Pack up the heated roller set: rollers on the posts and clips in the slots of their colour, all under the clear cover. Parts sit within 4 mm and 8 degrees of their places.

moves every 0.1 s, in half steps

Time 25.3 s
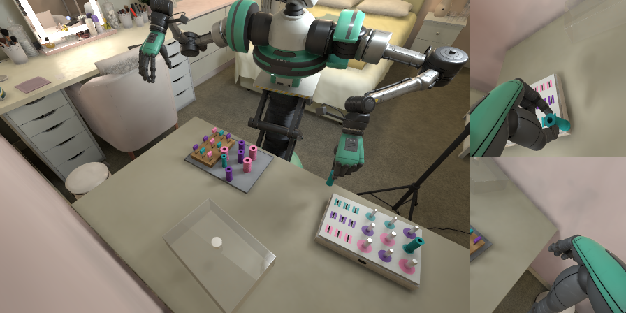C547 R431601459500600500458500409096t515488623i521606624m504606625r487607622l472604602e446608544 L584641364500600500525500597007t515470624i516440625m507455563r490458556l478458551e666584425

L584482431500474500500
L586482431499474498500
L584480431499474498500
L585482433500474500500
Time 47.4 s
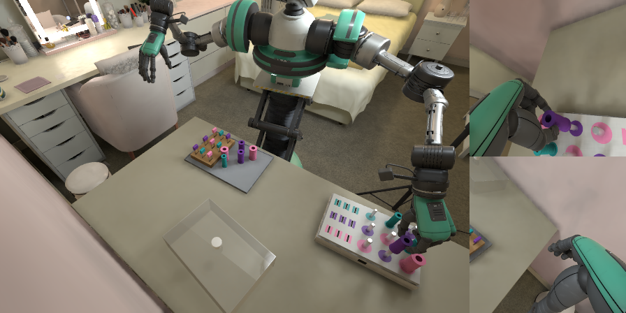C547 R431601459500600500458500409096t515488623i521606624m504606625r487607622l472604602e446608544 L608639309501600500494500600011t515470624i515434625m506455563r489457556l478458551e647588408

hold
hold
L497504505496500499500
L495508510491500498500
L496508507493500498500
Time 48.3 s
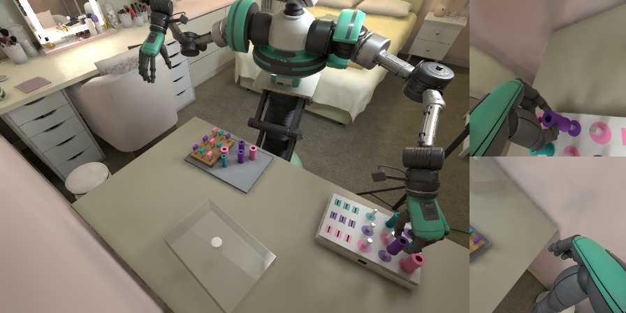C547 R431601459500600500458500409096t515488623i521606624m504606625r487607622l472604602e446608544 L608642309503600496494504600011t515470624i515434625m506455563r489457556l478458551e649589410

L500526500
L500532500
L500536500
L500532500
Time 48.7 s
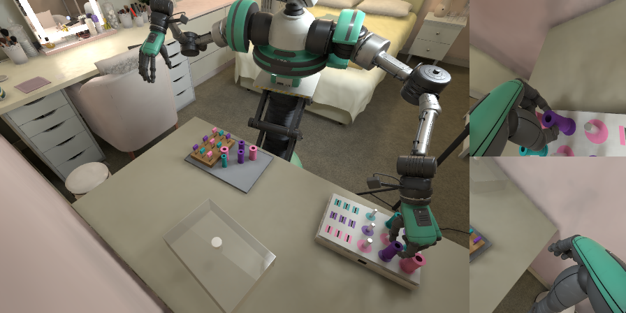C547 R431601459500600500458500409096t515488623i521606624m504606625r487607622l472604602e446608544 L608649309503600496494504600011t515470624i515434625m506455563r489457556l478458551e648591409

L501526502
L501514502
L500504500
hold
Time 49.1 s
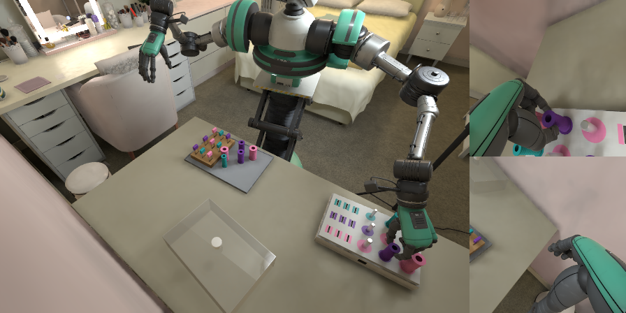C547 R431601459500600500458500409096t515488623i521606624m504606625r487607622l472604602e446608544 L608652309503600496494504600011t515470624i515434625m506455563r489457556l478458551e647592409

hold
Lt500490497i502509498
Lt500497499i501503499
L500496500t500501500i500499500
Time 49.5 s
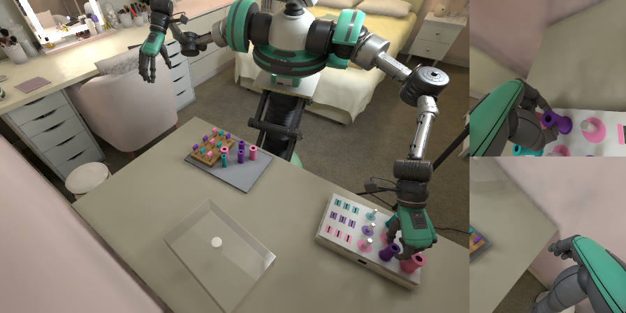C547 R431601459500600500458500409096t515488623i521606624m504606625r487607622l472604602e446608544 L608652309503600496494504600012t514471624i515434625m506455563r489457556l478458551e647592409

L500494500t501501500
L499476502t501502500i500498500
L493458506t501502500i500498500
L475456520500506500500t500503500i500497500
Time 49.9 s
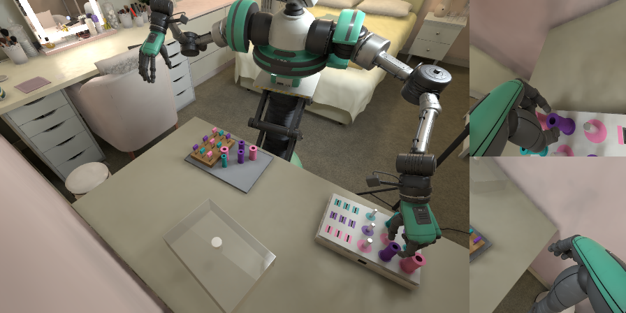C547 R431601459500600500458500409096t515488623i521606624m504606625r487607622l472604602e446608544 L607646310503600496495504600015t515473624i515431625m506455563r489457556l478458551e648591410

L453470537500514500500t500504500m500501503r500502502l500501502e514484506
L434486553502518499500t500504500m500502507r500501504l500501503
L423498562502520499500m500502507r500502507l500501503
L415504567502522501500m500501507l501502505
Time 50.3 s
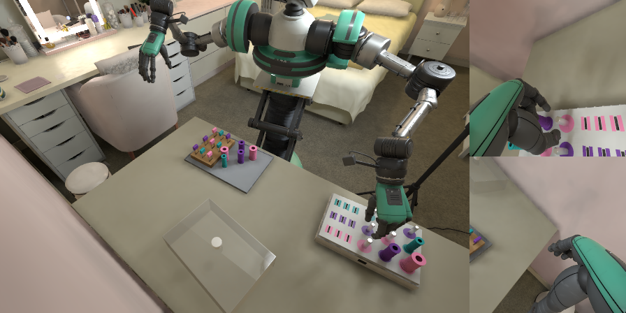C547 R431601459500600500458500409096t515488623i521606624m504606625r487607622l472604602e446608544 L592644322503600496509504600019t515477624i515429625m506457570r490459561l478459554e651589411

L415506567502522501500m500500505r500500504l501501503
L417504566502522501500i500499500m500500502r500500502l500500503
L417504566502522499500m500499502r500500502l500500502
L415504565502522499500e485500490
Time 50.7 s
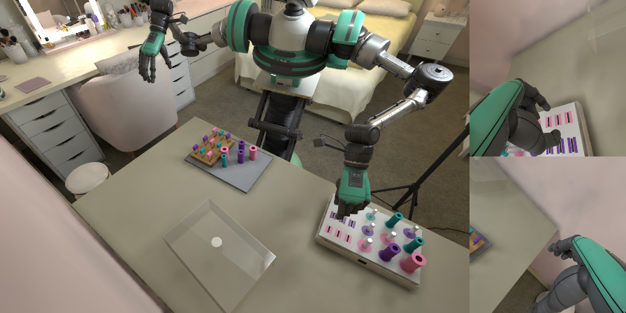C547 R431601459500600500458500409096t515488623i521606624m504606625r487607622l472604602e446608544 L573645337502600496525503597020t515478624i515428625m506457573r490459564l478460558e650590411

L415506565502522501500e479498485
L417504566502522501500r500501501l501500501
L416506569502522499500
L417502564500522500500
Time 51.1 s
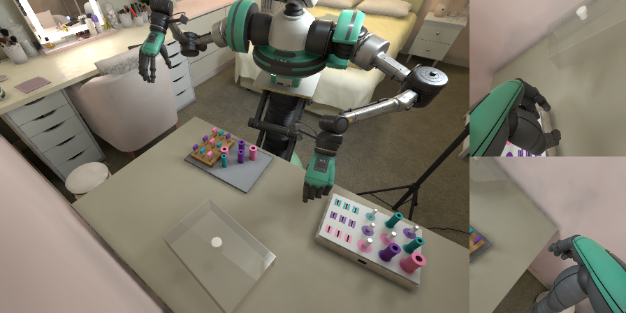C547 R431601459500600500458500409096t515488623i521606624m504606625r487607622l472604602e446608544 L555646351501600497541502591020t515478624i515428625m506456574r490460566l479460559e645591407

L417504564502522499500l500501501
L417504566502522499500
L415504567502522501500e453508481
L415504567502520501500e448506480
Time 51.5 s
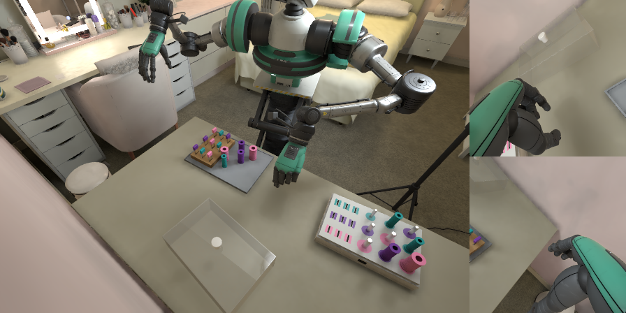C547 R431601459499600500458500409096t515488623i521606624m504606625r487607622l472604602e446608544 L539647364501600498554501584020t515478624i515428625m506456574r490460566l478461560e636594403

L415504567500522500500e444510481
L417506566500522500500l501500500e441514484
L417504564502522501500e438512487
L417504566502522501500e433510491
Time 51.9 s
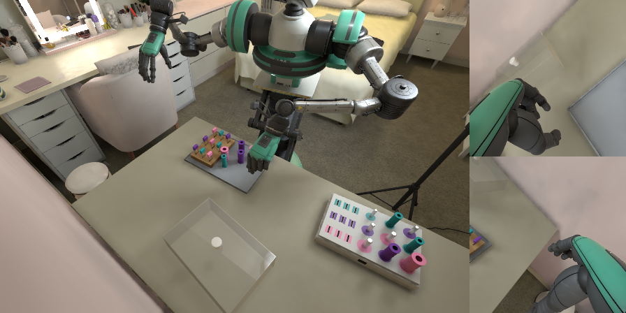C547 R431601459499600500458500409096t515488623i521606624m504606625r487607622l472604602e446608544 L520648378501600499567500575020t515478624i515428625m506456574r490460566l479461560e622596400

L417504566500522500500e429510492
L417504566500520500500e426510495
L417504566502520501500e425510499
L419504564502522501500e426508505
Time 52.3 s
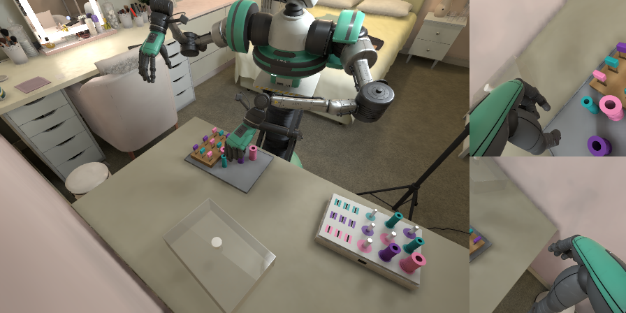C547 R431601459500600500458500409096t515488623i521606624m504606625r487607622l472604602e446608544 L500649395501600500579499561020t515478624i515428625m506456574r490460566l479461560e606598399

L424510560500522500500e429508508
L446520543501514502500
L469528524501506502500
L490520509
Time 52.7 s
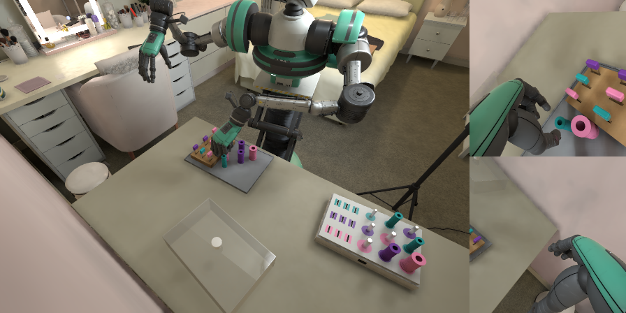C547 R431601459500600500458500409096t515488623i521606624m504606625r487607622l472604602e446608544 L489654403501600500584499554020t515478624i515428625m506456574r490460566l479461560e595601401

L499506502
hold
hold
L500514500t500499500i500501500
L499526502t500498500i500502500
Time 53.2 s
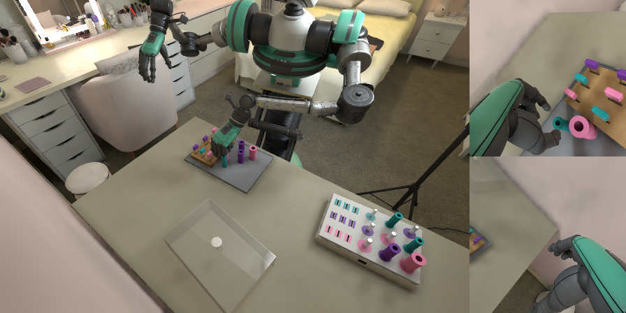C547 R431601459500600500458500409096t515488623i521606624m504606625r487607622l472604602e446608544 L489655403501600500584500554020t515478624i515428625m506456574r490460566l479461560e594602401

L499530502500502500500t501493499i501506499m500500498r500500498l500499498
L501524502t500501500i500499500m500500501r501500500l500499500
L502514499t500496500i500504500m500500499l500500499
Lt499503501i499498501m500500501r500500501l500500501
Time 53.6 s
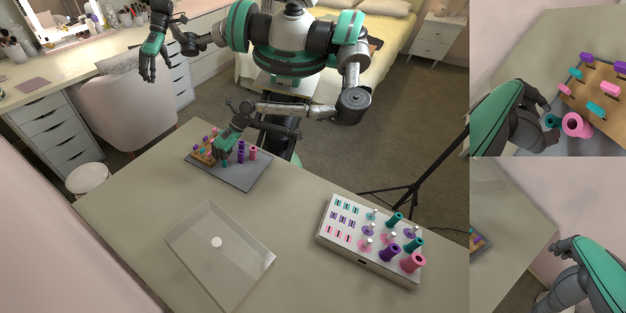C547 R431601459500600500458500409096t515488623i521606624m504606625r487607622l472604602e446608544 L489660403501600500585500553016t515475624i515430625m506456574r491460565l479460559e594604402

hold
Ll500500501
Lt500497500i500503500
Lt500494500i500505500
Li500505500
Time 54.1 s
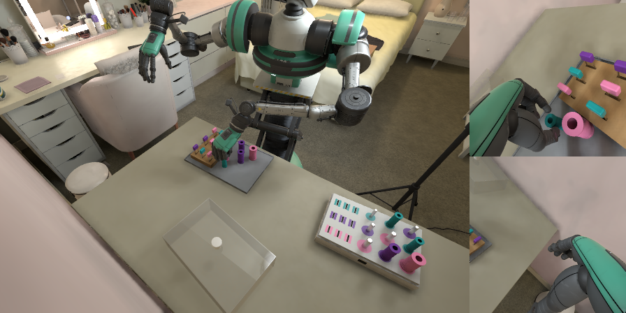C547 R431601459500600500458500409096t515488623i521606624m504606625r487607622l472604602e446608544 L489660403501600500585500553014t515473624i515432625m506456574r490460566l478461560e594604402

Lt500495500i500505500
Lt500496500i500505500
Lt500496500i500505500
Lt500498499i500503499
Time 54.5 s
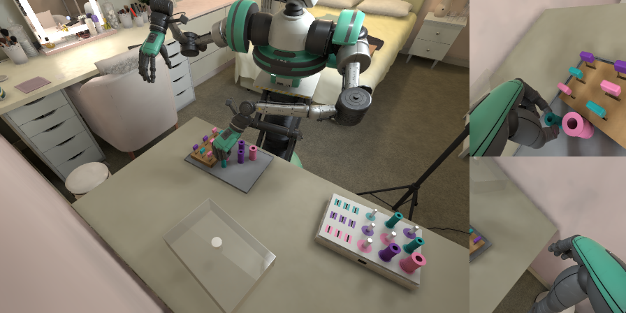C547 R431601459500600500458500409096t515488623i521606624m504606625r487607622l472604602e446608544 L489660403501600500585500553008t515469625i515436626m506456574r490460566l478461560e594604402

Lt501492497i502508497m500500498r500500498l501500498
Lt501487496i502513496m500500497r500500497
Lt501486496i502513496l501500497
L500496500m500500497r500500497
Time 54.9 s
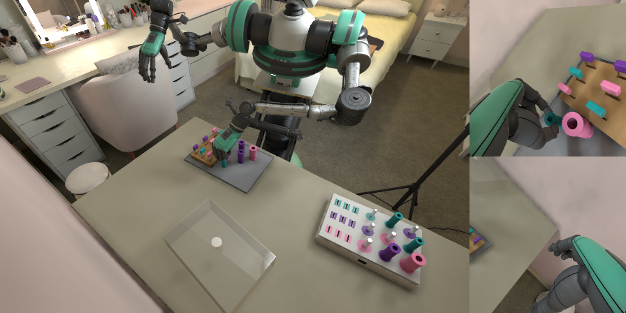C547 R431601459500600500458500409096t515488623i521606624m504606625r487607622l472604602e446608544 L489660403501600500585500553006t515468624i515437625m507456571r490460563l479461557e594604402

L504478499t501486496i502513496m500500497r500500497l501500498
L513458494500498500500m500500497l500500498
L539456478500490500500m500500497r500500497l500500498e536476487
L566464464500482500500e561478486
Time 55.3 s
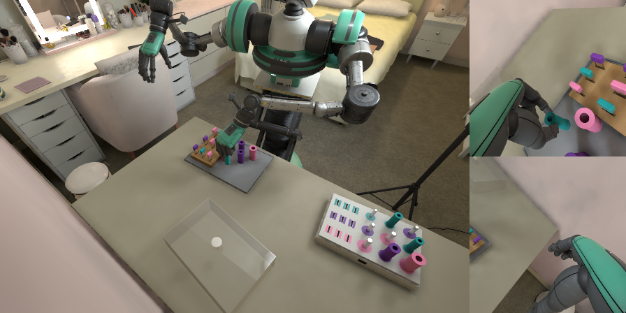C547 R431601459500600500458500409096t515488623i521606624m504606625r487607622l472604602e446608544 L495653400501600500582500558006t515468624i515437625m507456567r490460560l479461554e598601400

L585476456500478500500m500500497r500499497l500499498e576484490
L593482454500476500500e582488497
L594484451500476500500m500500497r500499498l500499498e584486502
L592484452499476498500e581486507
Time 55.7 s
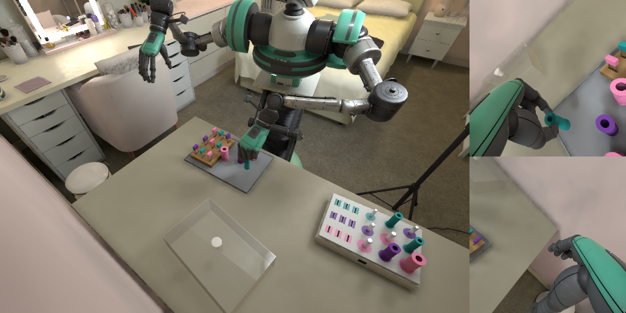C547 R431601459500600500458500409096t515488623i521606624m504606625r487607622l472604602e446608544 L515649390500600499570501571006t515468624i515437625m507456564r490459557l478459552e616598399

L594486451499476498500e578486510
L595486453500476500500m500499499r500499499l500499499e580484516
L592484452500476500500e577482521
L592482452499476498500e572480525
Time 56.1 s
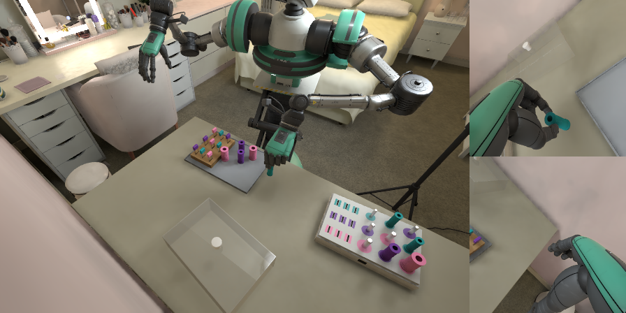C547 R431601459500600500458500409096t515488623i521606624m504606625r487607622l472604602e446608544 L533646380500600499558501582007t515468624i515437625m507455563r490459556l478459551e634595403

L595486453499476498500r499498499e569480528
L592486452500476500500
L592484452500476500500
L594484451499476498500
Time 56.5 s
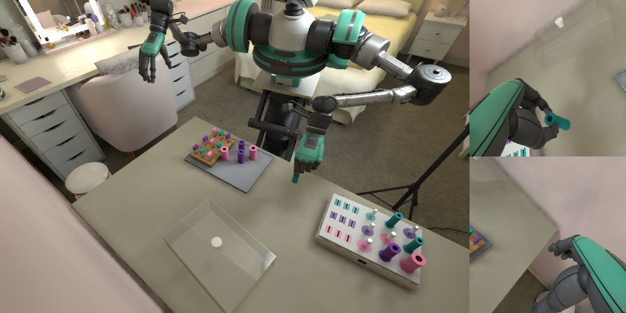C547 R431601459500600500458500409096t515488623i521606624m504606625r487607622l472604602e446608544 L556642369500600499540501592007t515468624i515437625m507455563r490457556l478458551e648591410

L594484451499476498500
L592486452500476500500
L592486452500476500500
L592486452499476498500
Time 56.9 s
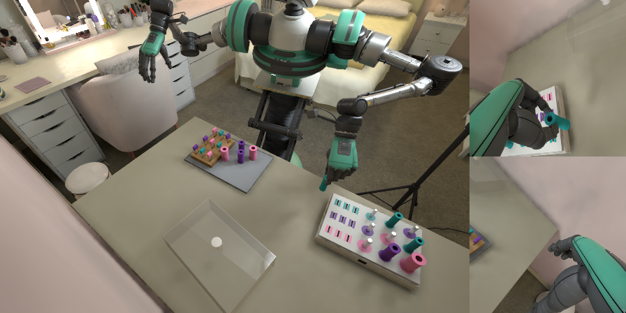C547 R431601459500600500458500409096t515488623i521606624m504606625r487607622l472604602e446608544 L576639358500600499523501597007t515468624i515437625m507455563r490457556l478458551e659587418

L592484452499476498500
L592484452500476500500
L592484452498476501500
L592486452498476501500
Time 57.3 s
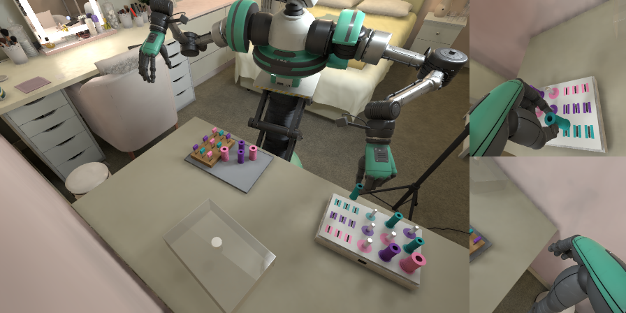C547 R431601459500600500458500409096t515488623i521606624m504606625r487607622l472604602e446608544 L597636347500600498505502600007t515468624i515437625m507455563r490457556l478458551e665584424

L587490456499478498500
L576498461499478498500
L551514475
L526526488
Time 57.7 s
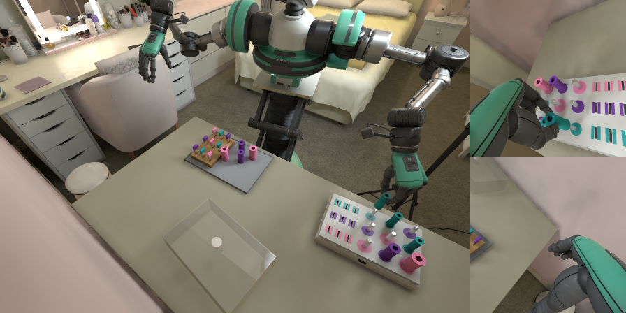C547 R431601459500600500458500409096t515488623i521606624m504606625r487607622l472604602e446608544 L610636340501600498493502600007t515468624i515437625m507455563r490457556l478458551e668583427

L508520498
L500508500
hold
L500500500500498500500
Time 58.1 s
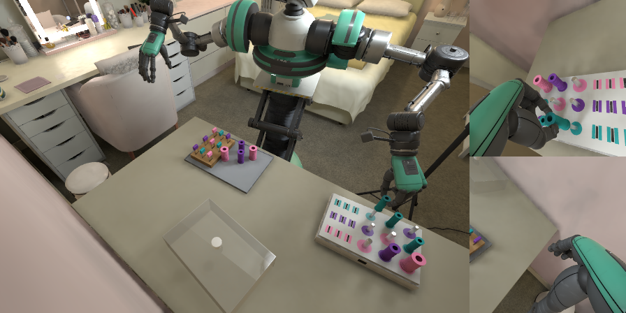C547 R431601459500600500458500409096t515488623i521606624m504606625r487607622l472604602e446608544 L611639340501600498493502600007t515468624i515437625m507455563r490457556l478458551e668583428

L500498500
L500498500500500500500
hold
L499502502
L497506503501500502500
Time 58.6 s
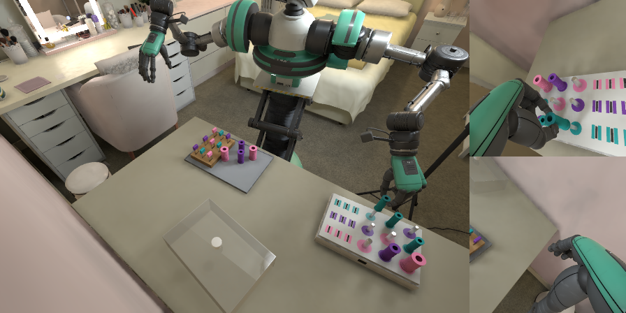C547 R431601459500600500458500409096t515488623i521606624m504606625r487607622l472604602e446608544 L611639340501600498492502600007t515468624i515437625m507455563r490457556l478458551e668583428

L498512501
L502516499
L502522499
L502528499
